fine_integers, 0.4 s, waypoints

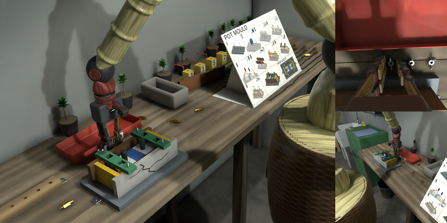R 683 47 22, 0 0 -100, -37 -93 0, 26. Camera 144 901 693, 32 -81 -49, -94 -33 -7
68276,4717,2172,-30834,5835,-57,2617

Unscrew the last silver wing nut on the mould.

68237,5050,12392,-30847,5837,-37,18
